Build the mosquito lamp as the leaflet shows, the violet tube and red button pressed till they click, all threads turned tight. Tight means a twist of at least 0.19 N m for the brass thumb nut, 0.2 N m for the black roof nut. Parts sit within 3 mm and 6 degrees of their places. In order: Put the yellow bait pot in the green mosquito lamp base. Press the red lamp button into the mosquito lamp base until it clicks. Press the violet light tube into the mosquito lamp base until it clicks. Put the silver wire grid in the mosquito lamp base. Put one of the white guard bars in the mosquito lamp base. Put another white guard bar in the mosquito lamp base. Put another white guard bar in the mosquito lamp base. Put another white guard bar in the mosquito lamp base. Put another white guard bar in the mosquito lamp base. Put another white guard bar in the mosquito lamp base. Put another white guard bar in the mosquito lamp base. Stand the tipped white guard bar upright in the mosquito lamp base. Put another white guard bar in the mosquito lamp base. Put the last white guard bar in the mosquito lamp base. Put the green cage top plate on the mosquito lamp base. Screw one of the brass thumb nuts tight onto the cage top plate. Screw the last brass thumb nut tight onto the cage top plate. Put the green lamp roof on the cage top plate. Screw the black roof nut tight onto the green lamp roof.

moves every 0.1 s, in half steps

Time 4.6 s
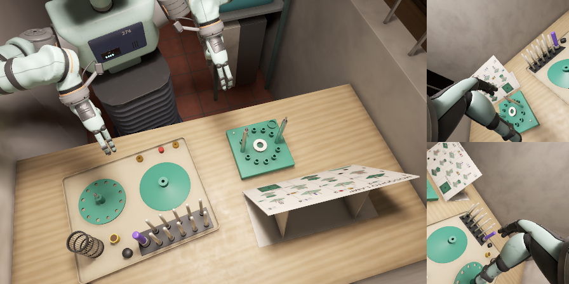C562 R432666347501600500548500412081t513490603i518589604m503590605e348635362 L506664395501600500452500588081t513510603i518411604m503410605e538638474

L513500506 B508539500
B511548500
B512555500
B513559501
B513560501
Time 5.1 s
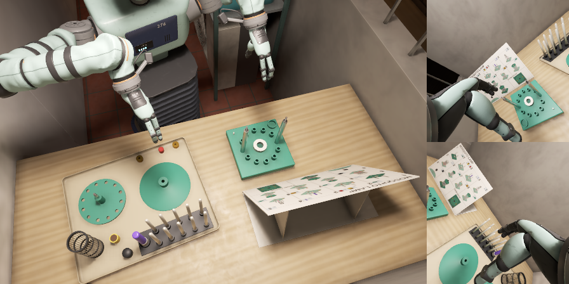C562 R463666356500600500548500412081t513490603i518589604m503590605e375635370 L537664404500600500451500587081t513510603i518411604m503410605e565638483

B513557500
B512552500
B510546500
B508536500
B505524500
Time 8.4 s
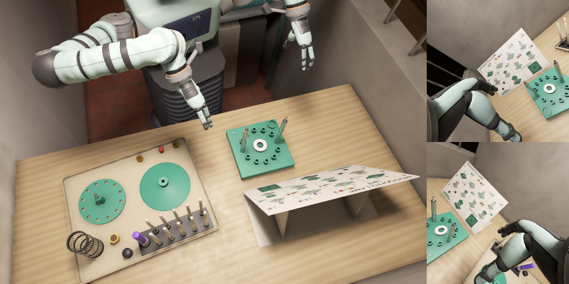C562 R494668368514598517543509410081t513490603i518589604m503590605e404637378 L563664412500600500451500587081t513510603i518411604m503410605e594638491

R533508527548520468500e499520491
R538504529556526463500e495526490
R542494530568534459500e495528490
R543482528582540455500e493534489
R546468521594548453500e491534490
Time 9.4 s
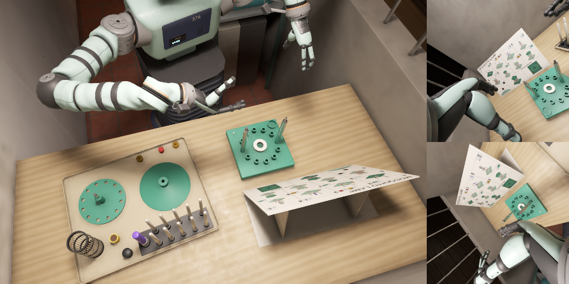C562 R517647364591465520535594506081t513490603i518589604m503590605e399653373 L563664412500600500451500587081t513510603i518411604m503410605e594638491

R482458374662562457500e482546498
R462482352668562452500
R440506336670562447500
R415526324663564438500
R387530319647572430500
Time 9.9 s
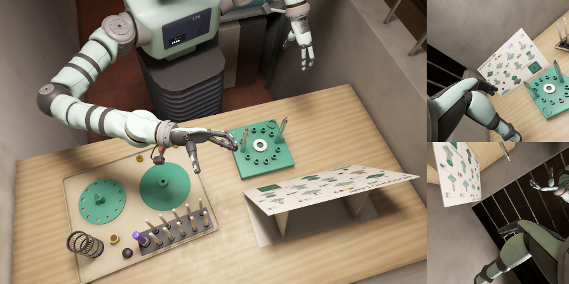C562 R500648316549487414586490551081t513490603i518589604m503590605e393664374 L562664412500600500451500587081t513510603i518411604m503410605e594638491

R358526327623582430500
R337528350602586435500
R332540384589584443500
R338556418584578450500e492514504
R353566453580570455500e495518502
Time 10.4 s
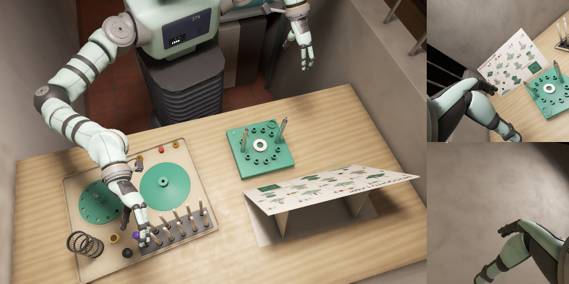C562 R455663283494561421562440449081t513490603i518589604m503590605e389668376 L562664412500600500451500587081t513510603i518411604m503410605e594638491

R370572483574564461500e495512502
R390568505567556467500e497508501
R410562520563546472500e497506501
R425552530557538478500e500506500
R441540534549532482500e499506502
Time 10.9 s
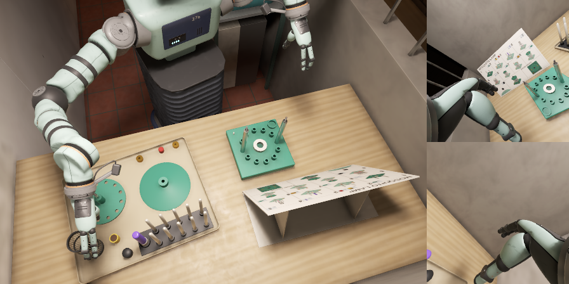C562 R429683288493596475514476404081t513490603i518589604m503590605e386670377 L562664412500600500451500587081t513510603i518411604m503410605e594638491

R455530535540524485500e500504500
R465522532532518488500e500506500
R476512525524512494500e503502499
R484508520517508495500e503502499
R491502512510504497500e506502496
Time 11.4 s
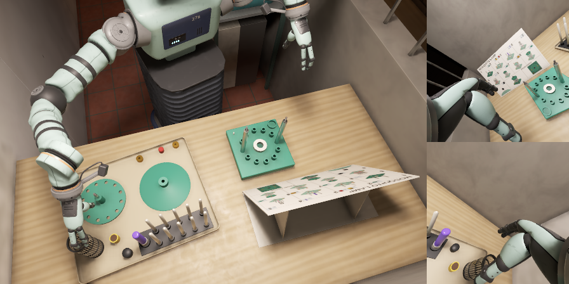C562 R422688295500600499500499400081t513490603i518589604m503590605e384671378 L562664412500600500451500587081t513510603i518411604m503410605e594638491

hold
hold
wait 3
R500492506
hold
hold
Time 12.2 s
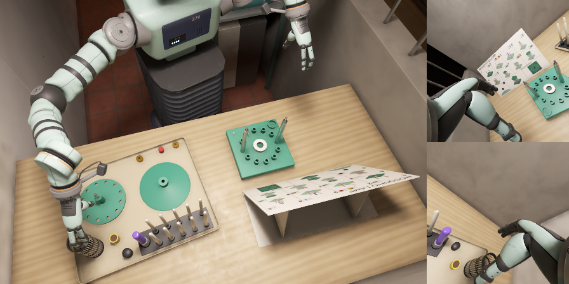C562 R421688295500600500500500400081t513490603i518589604m503590605e384670378 L562664412500600500451500587081t513510603i518411604m503410605e594638491

hold
hold
hold
Ri501500500m501500500
Ri502500500
Rm502500500
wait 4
R501522503500492500500t500504501i500493501m500496500 L515520493500516500500
R501550503500480500500t500509501i500487501m500490500 L531544479500532500500
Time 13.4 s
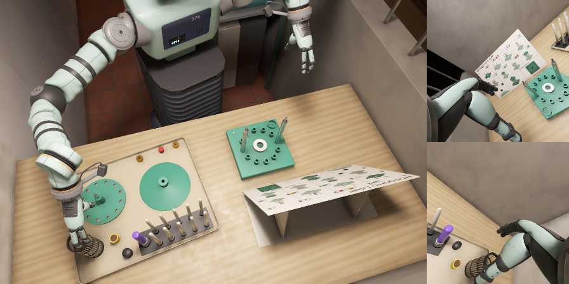C562 R421692295500600500504500400081t513492604i520584605m506587605e384671378 L564668411500600501459500591081t513510603i518411604m503410605e595640492

R503572503500474500500t500512501i500486501m500488500 L543560471500542500500
R501584503500472500500t500513500i500489500m500488500 L549570465497550501500
R501590504500470500500t500511500i500490500m500488500 L552576463497554501500
R499590504500470500500t500510500i500496500m500490500 L552576463498556499500
R499588504500470500500t500506500i500496500m500495500 L552576463498556499500
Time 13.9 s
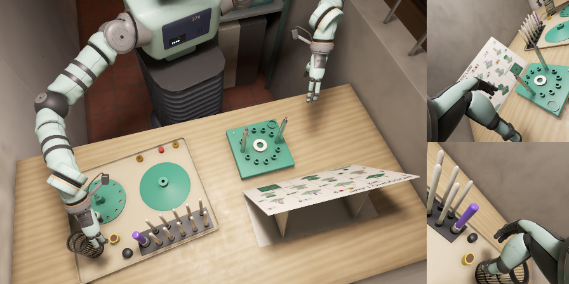C562 R422717296500600500532500405047t513509605i520569606m505569605e380682382 L578688400500600500507500600081t513510603i518411604m503410605e600656493

R499580502500472500500t500505500i500497500m500498500 L552578461498554499500
R499566502500478500500t501520497i499488499m500490498 L552578461499554497500
R501554503500482500500t500504500i500498500m500497500 L552576463499556497500
R501538504500486500500t500496500i501503500m500501500 L552576463499556497500
R499524504500492500500 L552574463498554499500
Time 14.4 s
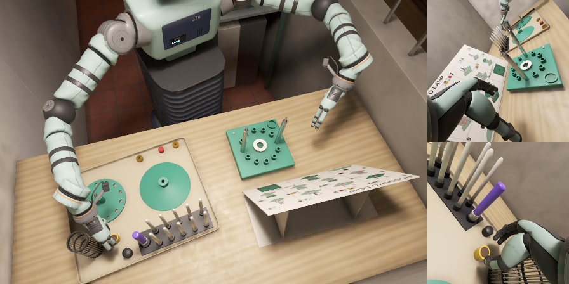C562 R422733296499600500549501413037t513516604i520565605m505566605e381691383 L593710389499600500556500583081t513510603i518411604m503410605e599674480

R499510502 L546568468499548497500
Ri500501500 L538556471499542497500
L529542479499534497500
L520530486499526497500
L510514495
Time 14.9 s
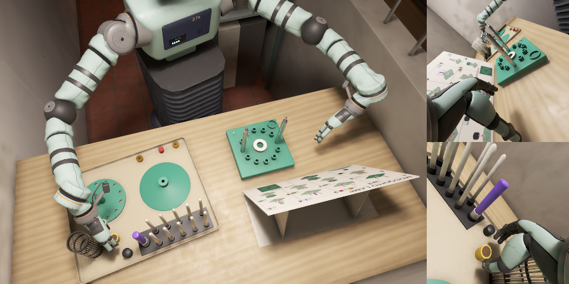C562 R422734295500600500549501413042t513512604i520567605m506567605e381692383 L601724382498600500580501560081t513510603i518411604m503410605e589681459

L502500501501504496500
hold
hold
hold
hold
L499494504
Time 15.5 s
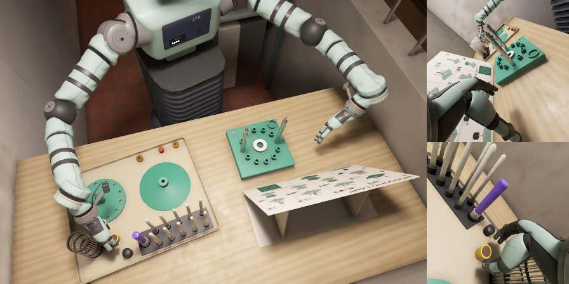C562 R422734295500600500549501413042t513512604i520567605m506567605e381692383 L601724382500600500580500560081t513510603i518411604m503410605e588681458

L498492506
hold
L500496506
hold
hold
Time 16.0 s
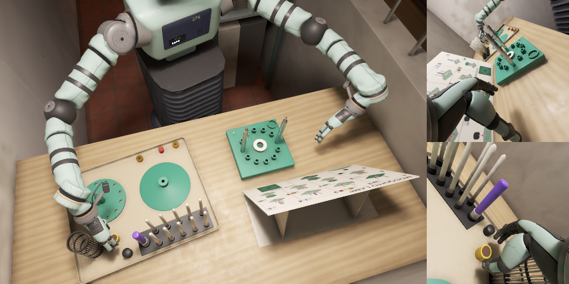C562 R422734295500600500549501413042t513512604i520567605m506567605e381692383 L602724382500600500580500560081t513510603i518411604m503410605e588681458

R502514501498498499500t500501500i500499500
R503530499t500507500i500496500m500497500
R501532498t500501500i500498500m500498500
R499524502t500507499i500496499m500497499
R501510504t500498500i500501500m500500501
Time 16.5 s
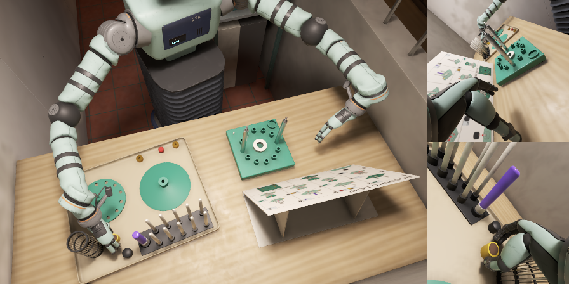C562 R422741295500600500550500413034t513517604i520563605m505564605e383696383 L602724382500600500580500560081t513510603i518411604m503410605e588681458

hold
Rm500501500
hold
R499498502t500503500i500497500m500496500
Rt500505500i500495500
Rt500505500i500495500m500495500
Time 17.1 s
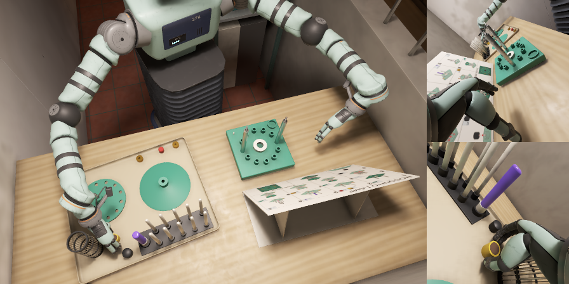C562 R422742295500600500550500413034t513516604i520563605m505562605e383696383 L602724382500600500580500560081t513510603i518411604m503410605e588681458

Rt500504500i500494500m500495500
Rt500504500i500494500m500495500
Rt500504500i500494500m500495500
Rt500501500m500495500
Rt500499500i500500499m500495500
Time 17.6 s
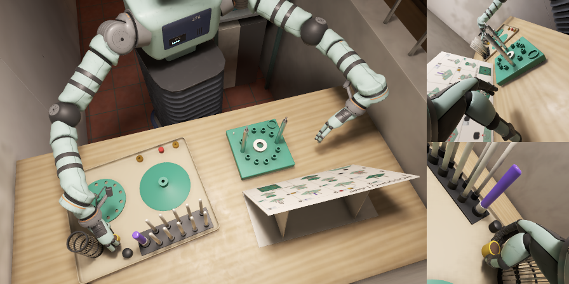C562 R422742295500600500550500413023t513520605i520556606m505556606e383696383 L602724382500600500580500560081t513510603i518411604m503410605e588681458

Rt500503499i499497499m500499499
Rt500508498i499496499m500499499
R501492503t500509498
R501470503t501507499i500496499m500498499
R501442504
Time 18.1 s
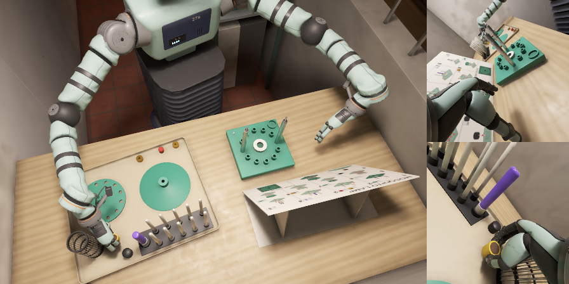C562 R422739295500600500550500413022t512521604i520556605m506555605e383695383 L601724382500600500580500560081t513510603i518411604m503410605e588681458

R505418508
R512404513500498500500
R526402522501496498500
R541406534501492498500t501508498i499495499
R554422545500490500500
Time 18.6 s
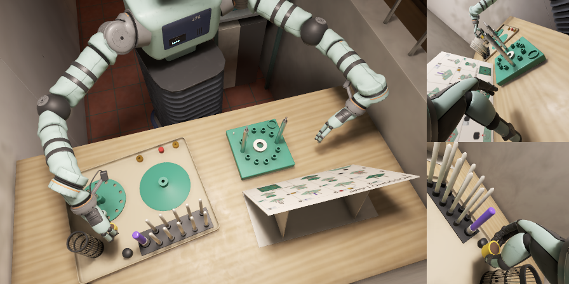C562 R428716299500600500553499415022t513520604i521555605m506555605e380684382 L602724382500600500580500560081t513510603i518411604m503410605e588681458

R566438554500488500500t501509498m500497499
R574454559500486500500i499494499
R579464563501484498500
R582472566503484499500
R584476567503484499500
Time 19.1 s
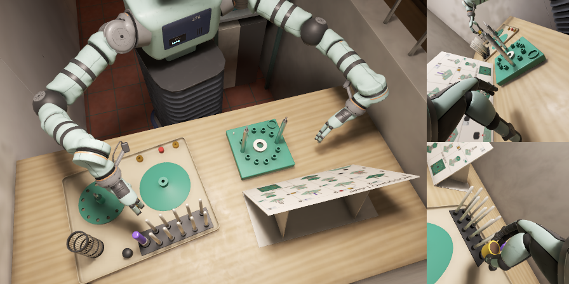C562 R448704315500600500563500422022t513521604i520556606m506555605e380680381 L602724382500600500580500560081t513510603i518411604m503410605e588681458

R585476565501484498500
R583476564501484498500
R582478566500484500500
R582476566500484500500
R581476565501484498500
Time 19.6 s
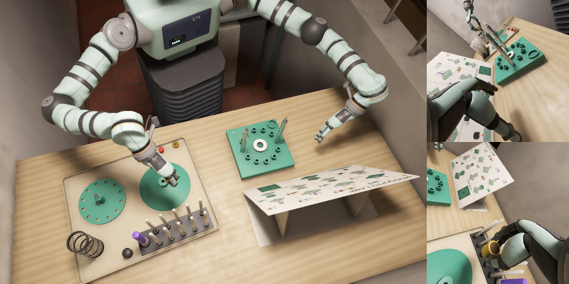C562 R471698332500600499574500433022t513521604i520555606m506555605e389678376 L602724382500600500580500560081t513510603i518411604m503410605e588681458

R581476563501484498500
R581476563501484498500
R581476565500484500500e572500477
R581476565500484500500
R581476565501484498500
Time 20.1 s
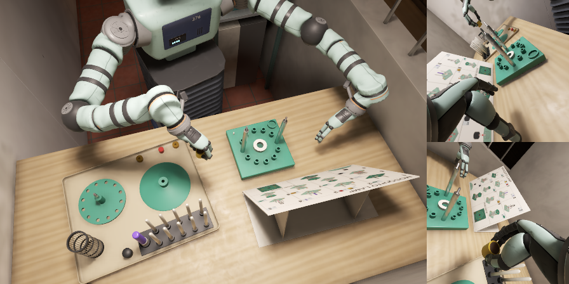C562 R494693350500600499583500445022t513521604i520555606m506555605e406677369 L602724382500600500580500560081t513510603i518411604m503410605e588681458

R581476565501486498500
R581476565501486498500 L497496503
R579476563500484500500
R579476563500484500500e589492500
R579476565501484498500
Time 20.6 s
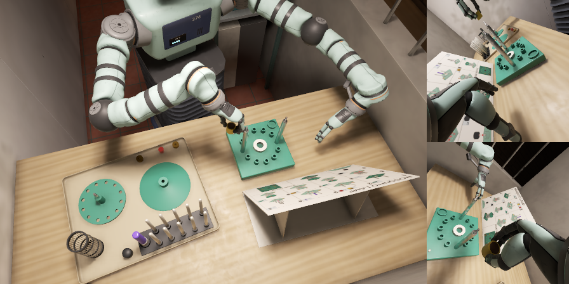C562 R517687367500600500590500457022t513521604i520555606m506555605e429672367 L602724382500600500580500560081t513510603i518411604m503410605e588681458

R581476565501484498500
R579476565501486498500
R579478565501486498500
R579482565501484498500
R579490565499484497500
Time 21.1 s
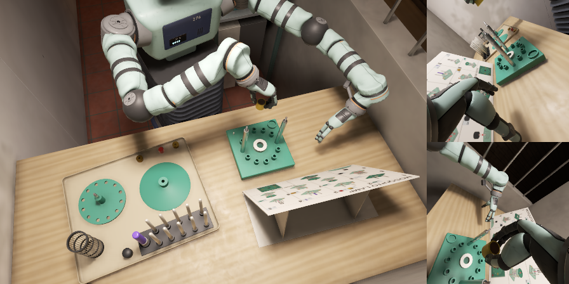C562 R540682385499600501596501471022t513521604i520555606m506555605e452667373 L602724382500600500580500560081t513510603i518411604m503410605e589681458

R574510559499486497500e577514539
R568536554501486498500
R551564542501490498500
R531586526501494498500
R512598513
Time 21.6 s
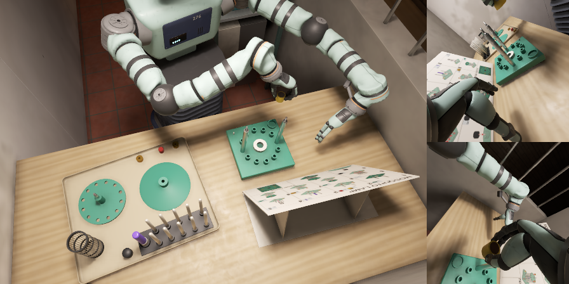C562 R557695398499600500598501481022t513521604i520555606m506555605e467675381 L602724382500600500580500560081t513510603i518411604m503410605e588681458

R502602505
R497598501i499493498
R497592501
R497580501
R497564501
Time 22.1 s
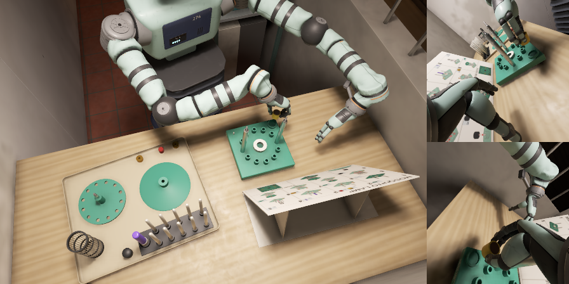C562 R558722398500600501598500482022t513521604i521555606m506555605e464692383 L602724382500600500580500560081t513510603i518411604m503410605e588681458

R496546501
R496528501
R497514501
hold
hold
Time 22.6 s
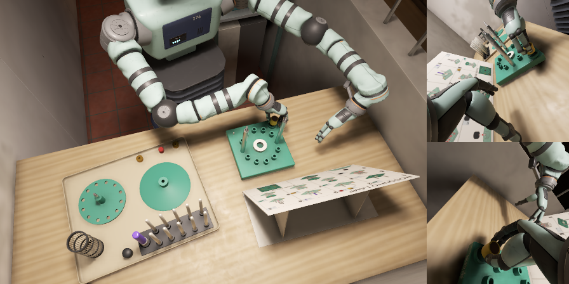C562 R558730398500600501598500482022t513521604i521555606m506555605e463697385 L602724382500600500580500560081t513510603i518411604m503410605e588681458

hold
hold
R496496501
R494496500
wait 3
R492500504497500486500
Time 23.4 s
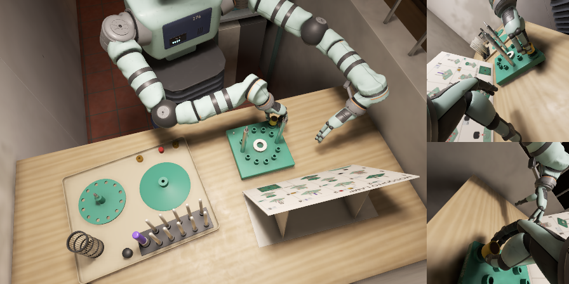C562 R557730398500600501598500482022t513521604i521555606m506555605e463697384 L602724382500600500580500560081t513510603i518411604m503410605e588681458

R488504504495498473500t502508499m499498500
R486506503495498473500
R488506504496500477500
R493506502497500486500
R496504501499500496500
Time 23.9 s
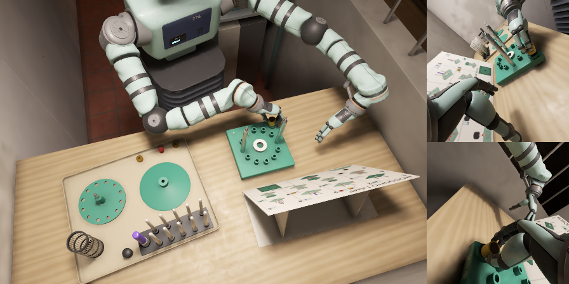C562 R556732399521598496596479483022t513520605i521555606m505554605e454706384 L602724382500600500580500560081t513510603i518411604m503410605e588681458

R495502502501500503500
R495500502500500506500
R500500500503500516500
R504502499506500525500
R504506499504500525500
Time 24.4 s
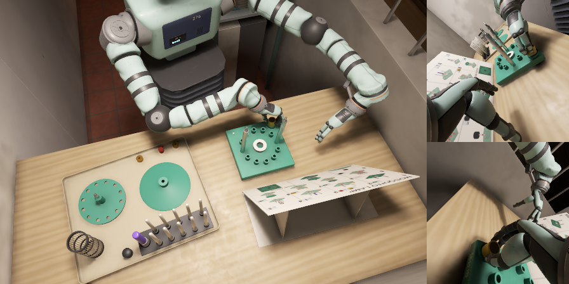C562 R556733399509600499598491482022t514521605i521555606m505555606e458702384 L602724382500600500580500560081t513510603i518411604m503410605e588681458

R504506499504500518500
R502502501503500510500
R497496501
hold
Rt500508498m501498499
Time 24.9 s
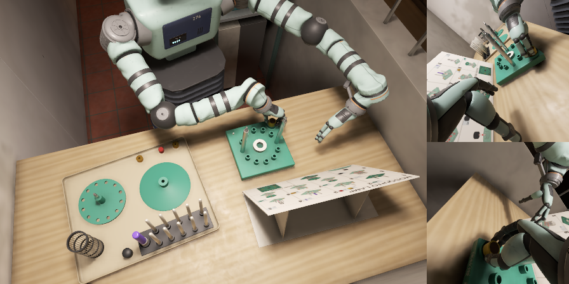C562 R556734399501600500598500482022t514521605i521555606m505555606e462700385 L602724382500600500580500560081t513510603i518411604m503410605e588681458

Rt500506499i499495499
R497498501500502500500t500502500i500498500m500499500
R497496501t501500500i500501500m499501500
R497492501t500499500i500501500m499502500
R497486501t500498500i500502500m500502500
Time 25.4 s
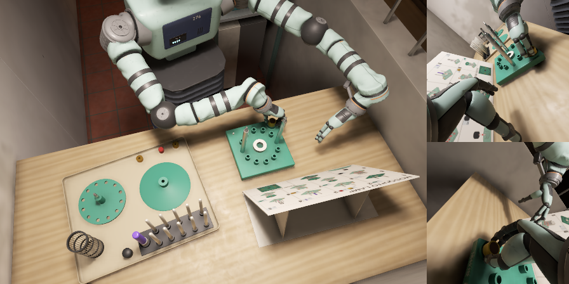C562 R557734399500600501598500481024t513519605i521557606m505556606e462699385 L602724382500600500580500560081t513510603i518411604m503410605e588681458

R494470500500498500500t500498500i500502500m500503500
R486458497t500495500i500506500m500507500
R463458491498496499500i499507500m500507500
R438466484500494500500
R418484479500492500500i499502499
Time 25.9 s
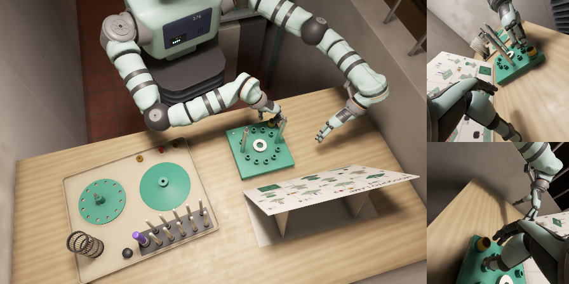C562 R549726396501600500599499484037t513514605i520564606m505563606e456696380 L602724382500600500580500560081t513510603i518411604m503410605e588681458

R405500474500492500500
R401508475502490501500t499500500m501500500
R400510477501490503500
R398510476499490502500
R398510476499490502500e398510495
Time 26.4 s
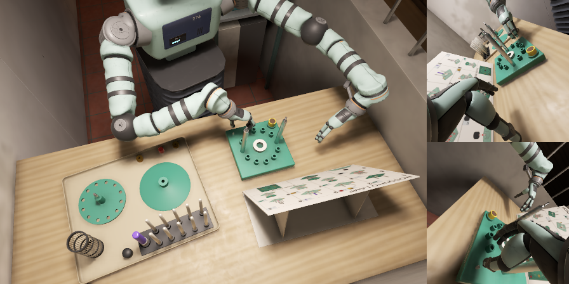C562 R523728389501600500600499493037t512514605i520564605m506564606e429699373 L602724382500600500580500560081t513510603i518411604m503410605e588681458

R398510476501490503500e397508501
R398510476501490503500
R399510478500490500500
R399510478500490500500
R399510480501492503500
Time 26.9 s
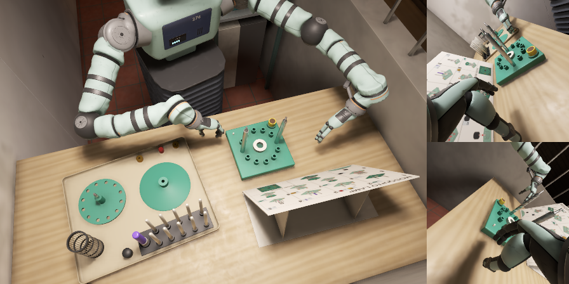C562 R496731383501600499600499503037t512514605i520564605m506564606e400698376 L602724382500600500580500560081t513510603i518411604m503410605e588681458

R399510480501492503500
R399510480499490502500
R401510481500490500500e412466545
R402508482500490500500e421464548
R408508484501492503500
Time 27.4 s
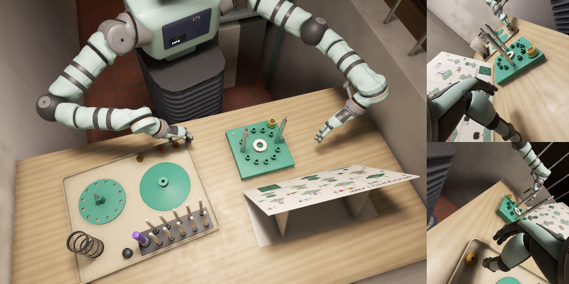C562 R471734378501600500599499511037t512514605i520564605m506564606e374688387 L602724382500600500580500560081t513510603i518411604m503410605e588681458

R422508487501492503500
R438506490499494502500
R454502492500496500500
R470500495500498500500
R485498499
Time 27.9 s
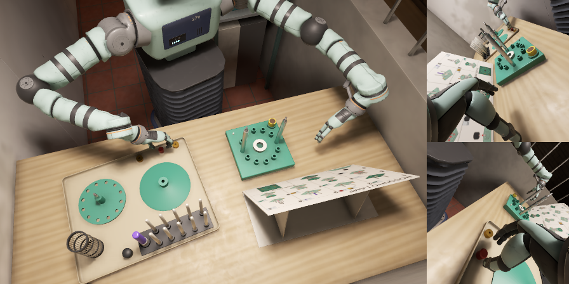C562 R453736374501600500599499516037t512514605i520564605m506564606e364679396 L602724382500600500580500560081t513510603i518411604m503410605e588681458

R495498502
hold
hold
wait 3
R501498503
hold
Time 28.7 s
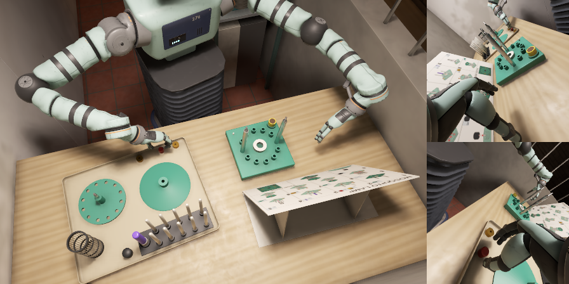C562 R453736374500600500599500516037t512514605i520564605m506564606e364678396 L601724382500600500580500560081t513510603i518411604m503410605e588681458

R499498502
hold
hold
R501516504t500502499m500499499
R501532504499500502500t501507499i500498500m500497499
R499532504t500503500m500498500
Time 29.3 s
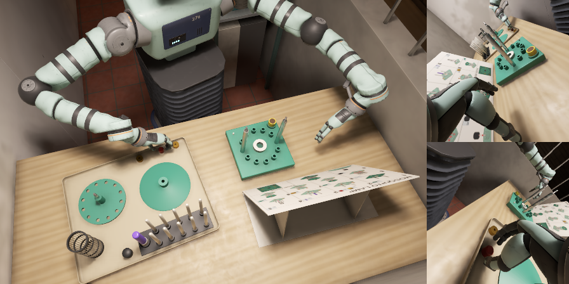C562 R453741375500600500599500516032t513518604i520563605m506562605e364681396 L602724382500600500580500560081t513510603i518411604m503410605e588681458

R499524504t500502500i500499500
R499512502t500505499i500497500m500497500
Rt500501500i500501500m500499500
Rt500498500i500499500
hold
Rt500502500i500498500m500497500
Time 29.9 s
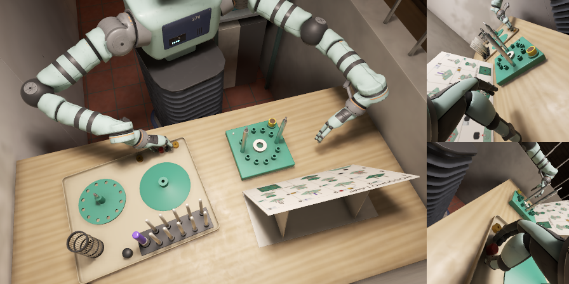C562 R453744375500600500599501516030t513518604i520561605m506560605e364684396 L602724382500600500580500560081t513510603i518411604m503410605e588681458

Rt500504500i500496500m500495500
Ri500496500m500495500
Rt500504500i500496500m500495500
Rt500503500i500496500m500495500
Rt500503500i500496500m500495500
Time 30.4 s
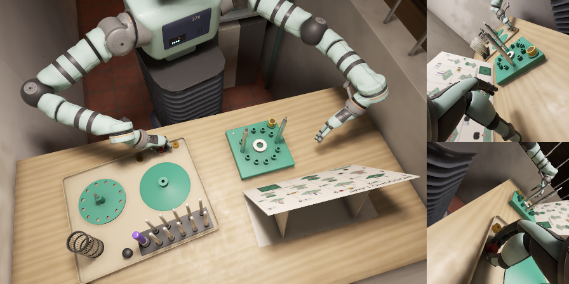C562 R453744375500600500599501516018t513524604i520556605m506553605e364684396 L602724382500600500580500560081t513510603i518411604m503410605e588681458

Rt500503500i500496500m500495500
Rt500504500i500496500m500495500
Rt500499500i500496500m500500499
Rt500501500i501500500m500498499
Rt500506498i500499499m499497498
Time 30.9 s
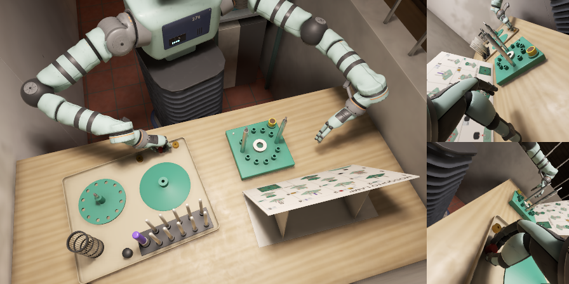C562 R453744375500600500599501516015t513523605i520552605m506550605e364684396 L602724382500600500580500560081t513510603i518411604m503410605e588681458

Rt500509498m499496499
R499494502i499498499
R501472503i499497499m500496499
R506448502500498500500
R523436500500496500500
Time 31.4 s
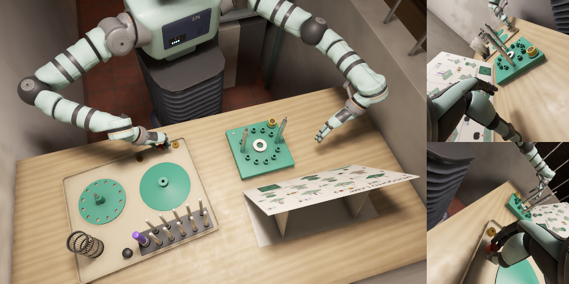C562 R454736375499600499598501517013t513526604i520553605m505549606e364680395 L601724382500600500580500560081t513510603i518411604m503410605e588681458

R547438500500494500500
R573456503500490500500
R594476504501486498500
R602488507501484498500
R602492513500486500500t501507498i500496499
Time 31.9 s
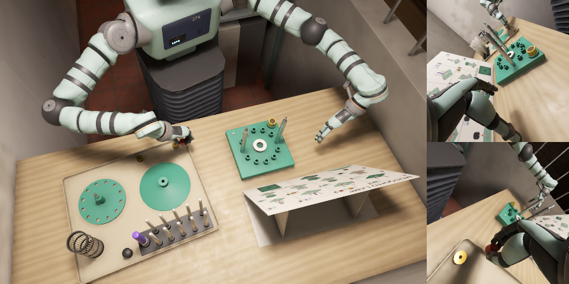C562 R477729375499600500596501529013t513526604i520553605m505549606e382689382 L602724382500600500580500560081t513510603i518411604m503410605e588681458

R601492520500486500500
R599492525501486498500
R598492529499486497500
R597494531499484497500
R594494534501486498500
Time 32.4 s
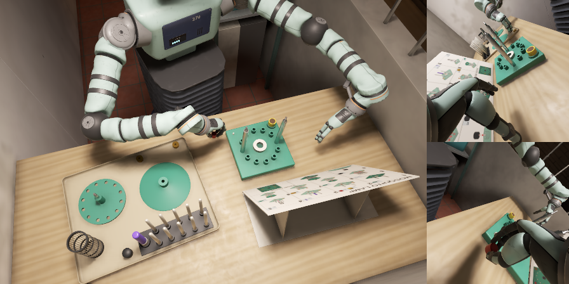C562 R505727382499600500591501542013t513526604i520552605m505549605e410695372 L602724382500600500580500560081t513510603i518411604m503410605e588681458

R585496535501488498500
R569502532499490497500
R552508527499492497500
R530516517
R512520509501498498500t500506498i499497499
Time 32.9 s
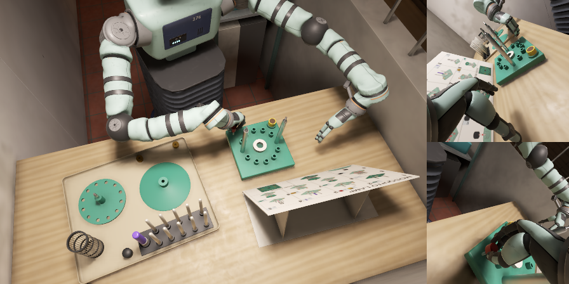C562 R520730389499600500587500549013t513526604i520552605m505549605e429697372 L602724382500600500580500560081t513510603i518411604m503410605e588681458

R501512504t500505499m500497499
R497502501
Ri499498500
hold
hold
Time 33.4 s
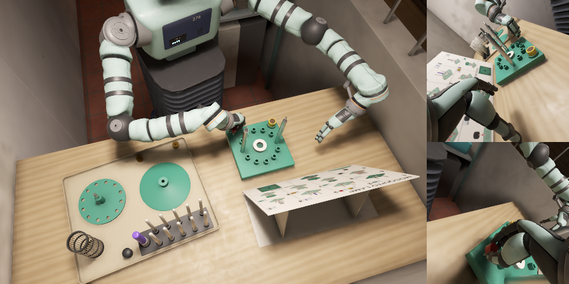C562 R520731389500600500587500549013t513525604i520553605m505549606e429698373 L602724382500600500580500560081t513510603i518411604m503410605e588681458

hold
hold
R496496499
Ri500497499
Rt500506498
hold
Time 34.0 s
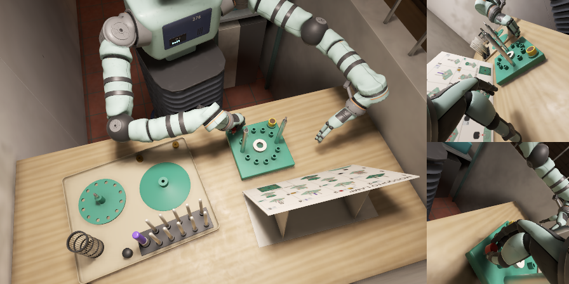C562 R520731389500600500587500549013t513525604i520552605m505549606e429698373 L602724382500600500580500560081t513510603i518411604m503410605e588681458

hold
R499498502
R502500501
R500508500
R500518500e503520510
